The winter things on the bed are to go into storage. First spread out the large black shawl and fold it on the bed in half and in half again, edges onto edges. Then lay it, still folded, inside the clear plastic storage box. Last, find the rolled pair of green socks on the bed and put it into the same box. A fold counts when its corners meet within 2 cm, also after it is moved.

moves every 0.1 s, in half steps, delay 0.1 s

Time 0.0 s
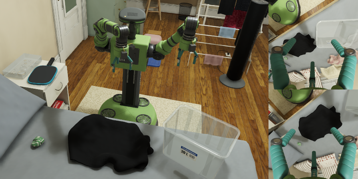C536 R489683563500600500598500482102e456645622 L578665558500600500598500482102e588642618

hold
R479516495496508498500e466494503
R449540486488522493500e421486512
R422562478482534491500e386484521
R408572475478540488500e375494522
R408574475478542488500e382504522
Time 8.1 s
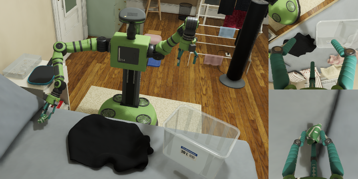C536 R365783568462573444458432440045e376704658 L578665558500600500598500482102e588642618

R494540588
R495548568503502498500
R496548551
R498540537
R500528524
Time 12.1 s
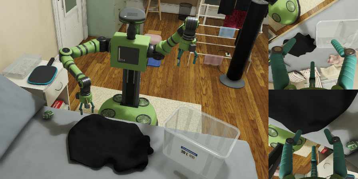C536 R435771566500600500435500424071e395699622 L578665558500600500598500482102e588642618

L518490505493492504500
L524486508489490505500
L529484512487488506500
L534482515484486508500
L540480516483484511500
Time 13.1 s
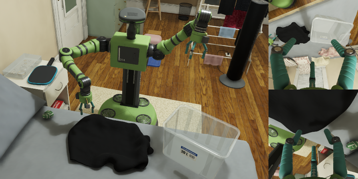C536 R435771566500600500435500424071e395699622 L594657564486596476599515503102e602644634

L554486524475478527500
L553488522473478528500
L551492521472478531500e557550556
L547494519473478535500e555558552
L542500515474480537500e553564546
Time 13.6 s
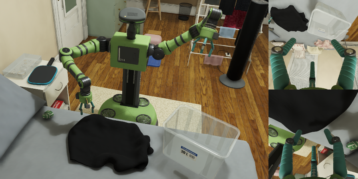C536 R435771566500600500435500424071e395699622 L605655568472585455592537513102e615654646

L534504511476482540500e552574537
L528510505479484541500e549580527
L518516498482488541500e544584516
L506518491483492543500e539588505
L492520484485494542500e533588492
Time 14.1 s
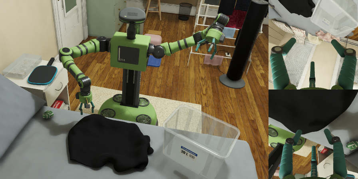C536 R435771566500600500435500424071e395699622 L610657569455565439574565515102e625671651

L477518477487498542500e527588479
L459514472491502540500e520586465
L443506469491508537500e513576455
L426502465493512536500e507570442
L408498463497516531500e497560435
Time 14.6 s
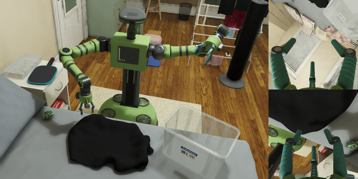C536 R435771566500600500435500424071e395699622 L602659564438544436552585508102e629688644

L391504463502518525500e489552426
L375516461508520516500
L363536462519522507500
L357556463525522495500
L362574470530520484500
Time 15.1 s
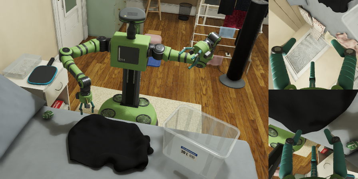C536 R435771566500600500435500424071e395699622 L575664556424541449543590509102e624699622

L370584482532518476500
L381588491531516472500
L391588496531512467500
Re499500498 L401584504526510463500e492428496
L412580509522508461500e499416506
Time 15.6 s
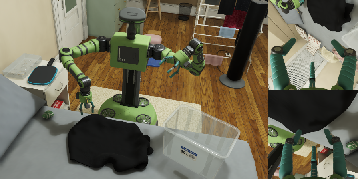C536 R435771566500600500435500424071e395699622 L549682553431566470562575522102e613700606

L425578514519506461500e498410508
L433586519520504458500e482428491
L443580516516502456500e470444477
L458566516511500459500e469458475
L471556517508500461500e467460476
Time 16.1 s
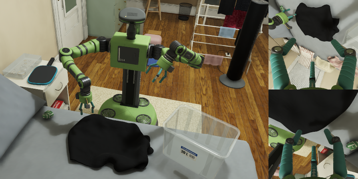C536 R435771566500600500435500424071e395699622 L536698557454587480582550527102e610685604

L480550516504498463500e471464481
L487544513503498464500e470462484
L493540512502496467500e472464487
L498534508502496470500e474464491
L503528508499496474500e478470493
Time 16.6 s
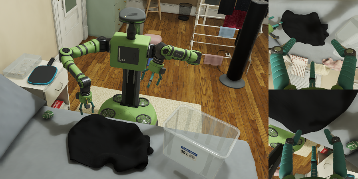C536 R435771566500600500435500424071e395699622 L533707560478596482592527529102e603677601

L506524506499496477500e481472496
L506520506498496479500e483476497
L508516504498496482500e486480497
L505510504498496487500e488486496
L504508502499498488500e492488498
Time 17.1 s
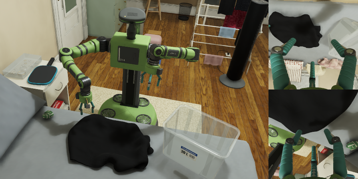C536 R435771566500600500435500424071e395699622 L534711561493598480594513532102e600672600

L503504501
hold
hold
L503544493502500499492
L505588487504500499485
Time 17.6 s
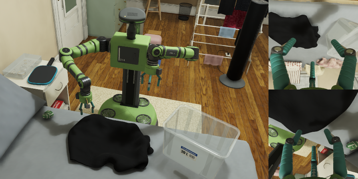C536 R435771566500600500435500424071e395699622 L534713561496598480594510532102e599672600

L509626482506500498500
L510632479507500500477e510554486
L508632480506500498500e504550485
L508630480506500498475e499548484
L508632480506500498500e496550483
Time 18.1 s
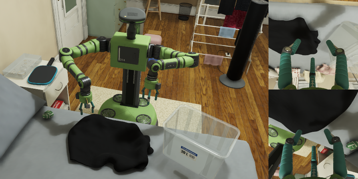C536 R435771566500600500435500424071e395699622 L536740556498599485594507533072e600683596

L510630479507500500492e493552483
L509630482e492552484
L508630480504500499492
L508630480504500499500
L508624480506500498500
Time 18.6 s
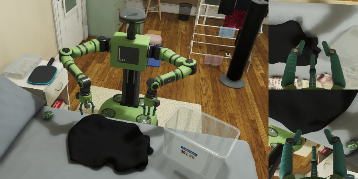C536 R435771566500600500435500424071e395699622 L538768552498599489594505533056e598694592

L508588487
hold
hold
hold
hold
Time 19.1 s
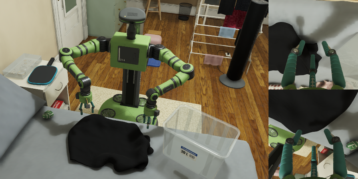C536 R435771566500600500435500424071e395699622 L539779550499600491594504533056e596700591

R497540499 L491528480498500501500
R493576500 L483556463494500502503
R491602501 L478576457494500502500e457534476
R493598497 L480574460494500502500
R497580499e512532492 L488560475496500501500
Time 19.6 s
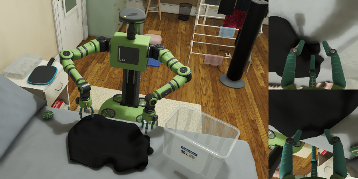C536 R434785566500600500435500424071e396706621 L536790544498599489594506533059e590704587

R497564499 L494548487
R500546500 L498536494
R500534500 L501526497
R500518500
hold
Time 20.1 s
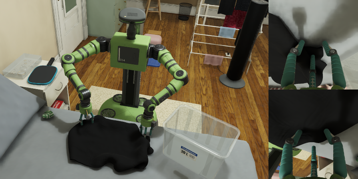C536 R433795566500600500435500424071e398710620 L535798542498599487594506533059e587709586

hold
R500502500
hold
L500502500
R500506500 L500506500
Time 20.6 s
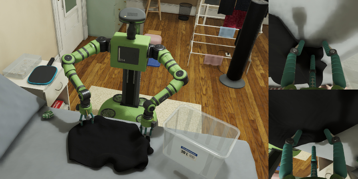C536 R433795566500600500435500424071e398710620 L535798542498599487594506533059e587709586

R500512500 L500512500
R500512500
hold
L500508500500500500497
L500508500500500500508
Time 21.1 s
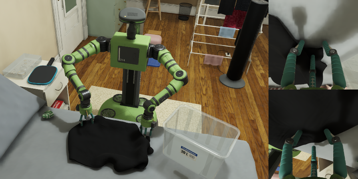C536 R433796566500600499435500424071e398711620 L535798543498599487594507533058e586709586

L500508500
hold
hold
R500502500503500501490 L499506496497500499490
R500500500503500501490 L498504489496500501490
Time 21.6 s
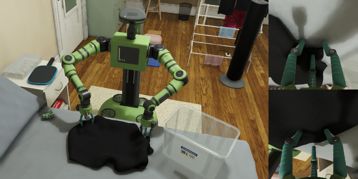C536 R434796566500600499435500424066e398711620 L535798543498599487594507533058e587709586

R498498501501500502490 L497502485491500501490
R500500500501500502490 L498504479488498501477
R500502500501500502490 L499504477485498503500
R500502500502500499490 L499506477482498502490
R500502500502500499490 L499506481478500503490
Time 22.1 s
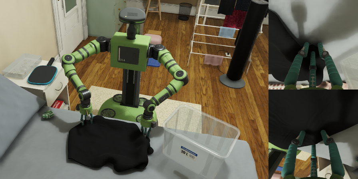C536 R434795566500600500435500424045e398710620 L534798540496598480594510533029e587709587

R497504499500500500490 L498506482476500504490
R497506499501500502490 L494508484481500503490
R497504499501500502490 L499508488489498502490
R497504499501500502490 L500508493496500501490
R499506498502500499490 L498508497500500500490
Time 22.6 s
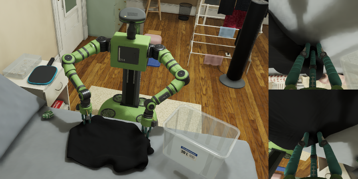C536 R434795566500600500435500424027e398710620 L534798538494595470594516531012e589710588

R497506499500500500490 L499506498499500498494
R498506501501500502490 L499506498500500500493
R498504501501500502490 L499506498500500500493
R498504501503500501490 L500506500500500500495
R498506501502502499491 L500506500500500500495
